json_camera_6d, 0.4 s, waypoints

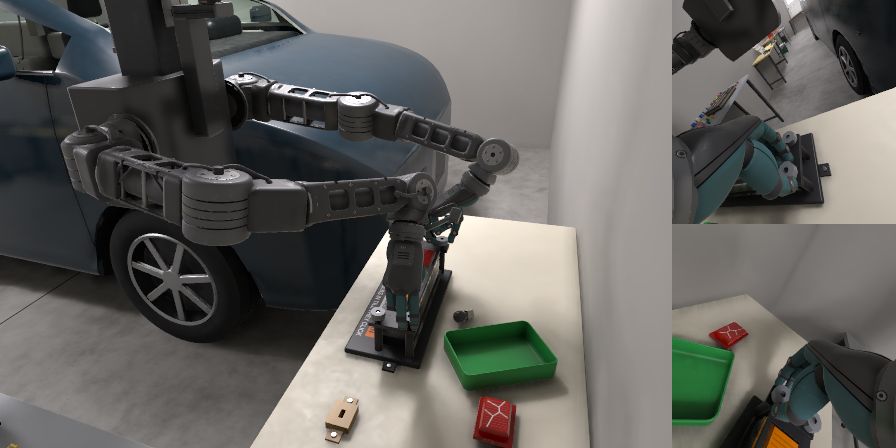R 133 167 879, 7 89 45, -28 45 -85, 21, tips 14 26 125, 24 62 126, 6 62 125, -10 43 56. L 243 32 1125, 5 89 45, 100 -4 -2, 21, tips 16 -27 125, 24 -62 126, 6 -63 125, -10 -43 56. Base. Camera 1517, -6 -89 -45
{"right": {"position": [0.133, 0.167, 0.879], "rotation": [0.958, 0.068, -0.277, -0.278, 0.447, -0.850], "gripper": 0.021, "thumb": [0.014, 0.026, 0.125], "index": [0.024, 0.062, 0.126], "middle": [0.006, 0.062, 0.125], "ring": [-0.010, 0.043, 0.056]}, "left": {"position": [0.243, 0.032, 1.125], "rotation": [-0.001, -0.451, 0.893, 0.999, -0.041, -0.019], "gripper": 0.021, "thumb": [0.016, -0.027, 0.125], "index": [0.024, -0.062, 0.126], "middle": [0.006, -0.063, 0.125], "ring": [-0.010, -0.043, 0.056]}, "base": [0.000, 0.000, 0.000]}

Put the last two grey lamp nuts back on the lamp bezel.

{"right": {"position": [0.133, 0.167, 0.879], "rotation": [0.995, -0.094, 0.041, 0.079, 0.446, -0.892], "gripper": 0.037, "thumb": [0.015, 0.021, 0.125], "index": [0.024, 0.073, 0.125], "middle": [0.006, 0.072, 0.125], "ring": [-0.010, 0.042, 0.061]}, "left": {"position": [0.243, 0.032, 1.124], "rotation": [-0.262, -0.427, 0.866, 0.964, -0.162, 0.211], "gripper": 0.037, "thumb": [0.015, -0.021, 0.124], "index": [0.024, -0.073, 0.125], "middle": [0.006, -0.072, 0.125], "ring": [-0.010, -0.041, 0.062]}, "base": [0.000, 0.000, 0.000]}
